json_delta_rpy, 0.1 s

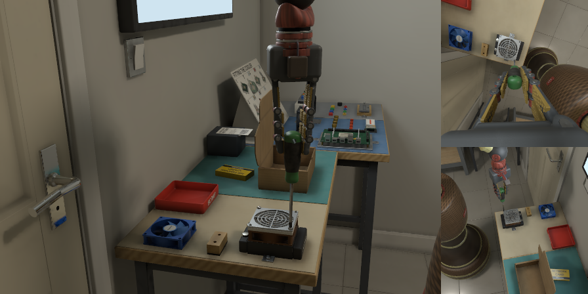R 459 3 251, 0 1 -100, -82 -58 0, 31. Camera 104 754 506, 54 -78 -30, -83 -56 -3

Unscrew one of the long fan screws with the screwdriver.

{"arm": {"position": {"x": 0.4, "y": 0.1, "z": 5.2}, "rotation": {"roll": 0.0, "pitch": 0.1, "yaw": -0.9}, "grip": 0.15}}
